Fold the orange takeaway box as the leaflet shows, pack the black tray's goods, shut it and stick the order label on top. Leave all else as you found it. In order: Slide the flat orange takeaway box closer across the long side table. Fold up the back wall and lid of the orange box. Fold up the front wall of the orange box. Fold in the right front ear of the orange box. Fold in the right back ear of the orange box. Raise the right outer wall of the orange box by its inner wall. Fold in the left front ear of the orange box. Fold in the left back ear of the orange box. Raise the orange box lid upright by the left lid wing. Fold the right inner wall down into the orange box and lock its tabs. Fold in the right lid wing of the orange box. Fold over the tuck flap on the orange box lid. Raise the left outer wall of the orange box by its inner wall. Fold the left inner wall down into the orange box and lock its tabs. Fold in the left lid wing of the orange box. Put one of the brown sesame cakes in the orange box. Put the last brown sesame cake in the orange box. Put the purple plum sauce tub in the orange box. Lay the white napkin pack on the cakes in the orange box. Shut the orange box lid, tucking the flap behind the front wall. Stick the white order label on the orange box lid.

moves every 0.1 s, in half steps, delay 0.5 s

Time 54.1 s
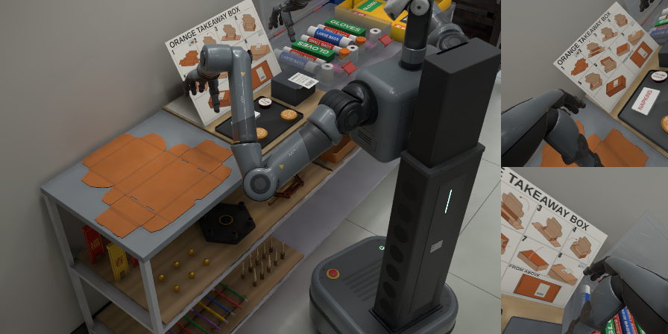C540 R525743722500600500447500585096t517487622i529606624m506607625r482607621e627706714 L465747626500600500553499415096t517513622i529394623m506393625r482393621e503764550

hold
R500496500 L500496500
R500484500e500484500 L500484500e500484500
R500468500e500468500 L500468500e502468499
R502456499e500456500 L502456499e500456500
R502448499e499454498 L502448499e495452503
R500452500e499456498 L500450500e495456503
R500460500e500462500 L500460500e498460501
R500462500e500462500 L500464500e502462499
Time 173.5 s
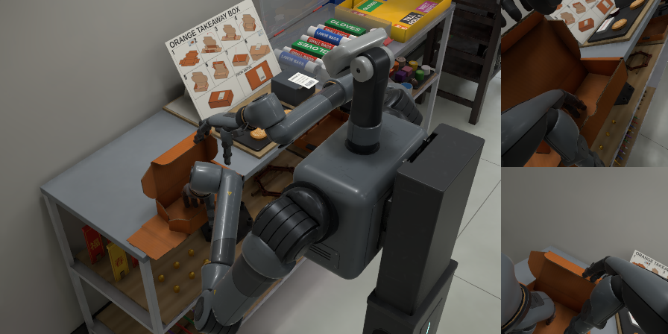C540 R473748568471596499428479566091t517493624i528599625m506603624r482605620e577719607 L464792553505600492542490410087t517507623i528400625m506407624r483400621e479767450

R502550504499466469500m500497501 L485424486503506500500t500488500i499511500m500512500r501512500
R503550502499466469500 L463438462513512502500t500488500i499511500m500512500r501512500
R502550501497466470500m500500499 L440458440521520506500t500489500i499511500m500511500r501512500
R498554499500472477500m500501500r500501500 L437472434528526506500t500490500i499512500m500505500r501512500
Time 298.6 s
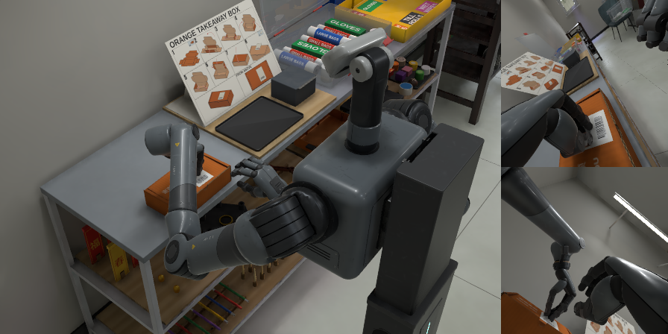C540 R489764557425535557472406521020t517529624i525565625m506565624r486565621e623765534 L457779581502600503455504411002t515466622i524447625m506448625r487449621e463749475

L505520496t501495500i500501499m500500499
L501518498t501496500
L500510500t501493498i500505498m500503499
L500504500t503478490i499514494m500507497
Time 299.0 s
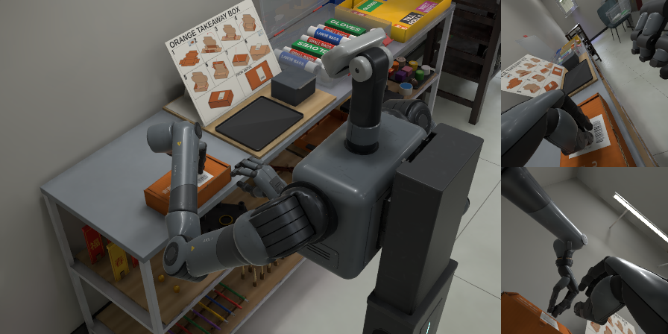C540 R489764557425535557472406521020t517529624i525565625m506565624r486565621e623765534 L460776579502600503454504411000t516465623i524448625m506448625r487449621e463750473

L502496501t506465480i498522489m500511494
L500482503t507463477i498524487m500511493
L500476500t507466479
Li498523487
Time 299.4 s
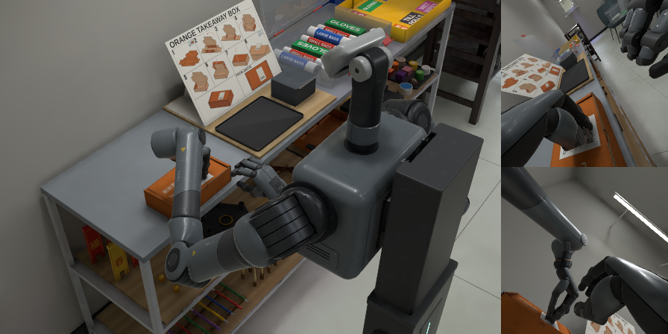C540 R489764557425535557472406521020t517529624i525565625m506565624r486565621e623765534 L461779577502600503454504411000t516461624i524448625m506449624r487449621e464752471

L500496500
hold
R500500500 L500500500
L496490495500498500500t507472484i498520489m500509495r500498500
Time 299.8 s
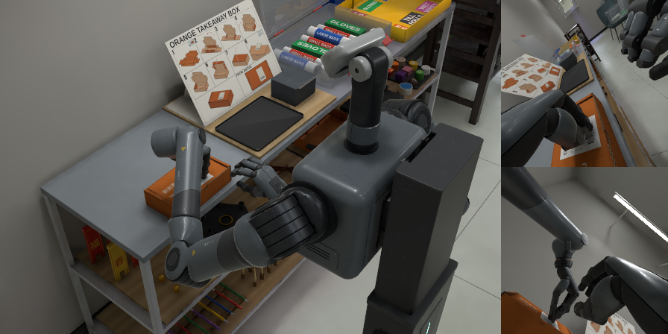C540 R489765557426535557472406521020t517529624i525565625m506565624r486565621e623766534 L461778577502600503454503411000t515455621i524450624m506450624r487449621e464752471

L494466485500496500500t504490495i500502498m500496499r499490501
L487452468501494498500t501517502i501484502m500484502r498482501
L474458438503486500500t500530502i502476501m500479501r498479500
L463466414504480498500t500528502i502480501m500484501r499486499
